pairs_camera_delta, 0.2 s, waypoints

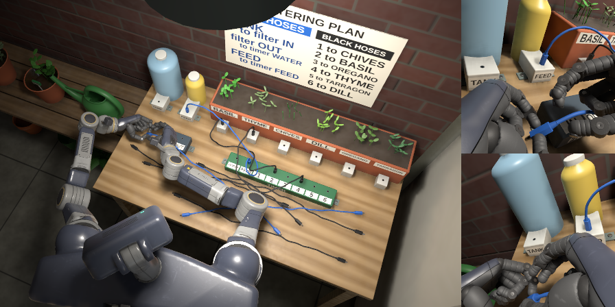R -300 -81 1614, -74 -15 65, 50 -78 38, 27, tips 15 26 124, 24 68 125, 7 67 125, -10 40 66, -22 40 60. L -318 -72 1663, 69 62 38, -51 78 -35, 1, tips 18 -35 106, 18 -57 108, 7 -45 63, -10 -42 56, -22 -42 51. Base. Camera 2372, -2 -42 -91

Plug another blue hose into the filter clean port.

R: position x=-2 y=+4 z=+11 rotation rx=+0.3 ry=-1.3 rz=-0.5 grip=-4 thumb thumb_x=+0 thumb_y=+2 thumb_z=+0 index index_x=+0 index_y=+1 index_z=+0 middle middle_x=+0 middle_y=-1 middle_z=+0 ring ring_x=+0 ring_y=+0 ring_z=+1 little little_x=+1 little_y=-1 little_z=+0 | L: position x=+0 y=+0 z=+0 grip=-1 thumb thumb_x=+1 thumb_y=-6 thumb_z=-3 index index_x=+1 index_y=+6 index_z=-3 middle middle_x=+0 middle_y=+0 middle_z=+0 ring ring_x=+0 ring_y=+0 ring_z=+0 little little_x=+0 little_y=+0 little_z=+0 | base forward=+0 left=+0 turn_left=+0.0
